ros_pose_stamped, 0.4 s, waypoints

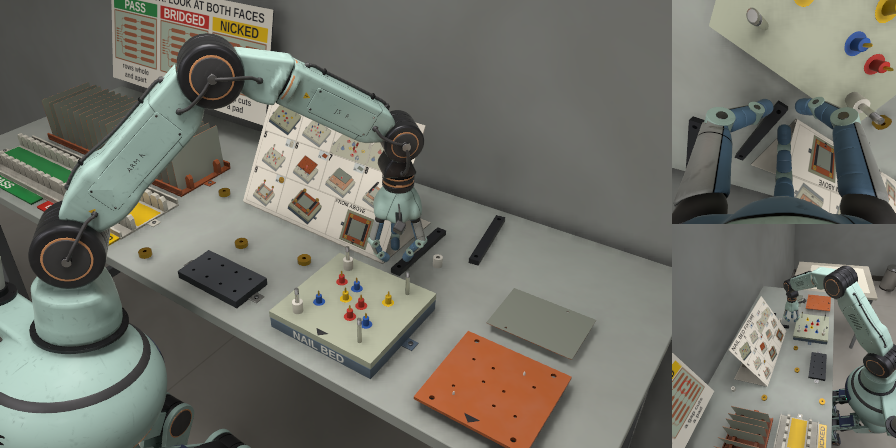R 417 -360 76, -2 0 -100, -8 100 0, 30, tips 0 -23 147, 20 11 147, -20 12 146. Base. Camera -471 -911 853, 65 51 -56, 60 -80 -4
pose: {position: {x: 0.4168, y: -0.3601, z: 0.0762}, orientation: {x: 0.040, y: -0.999, z: -0.001, w: 0.010}}
gripper: {position: 0.0305}
thumb: {thumb_x: 0.0000, thumb_y: -0.0231, thumb_z: 0.1468}
index: {index_x: 0.0205, index_y: 0.0115, index_z: 0.1470}
middle: {middle_x: -0.0199, middle_y: 0.0118, middle_z: 0.1464}
base: {forward: 0.0000, left: 0.0000, turn_left: 0.000}

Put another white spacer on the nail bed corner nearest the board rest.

pose: {position: {x: 0.5077, y: -0.4061, z: 0.0548}, orientation: {x: -0.071, y: -0.997, z: 0.001, w: 0.003}}
index: {index_x: 0.0198, index_y: 0.0112, index_z: 0.1462}
middle: {middle_x: -0.0198, middle_y: 0.0118, middle_z: 0.1464}
base: {forward: 0.0000, left: 0.0001, turn_left: 0.000}
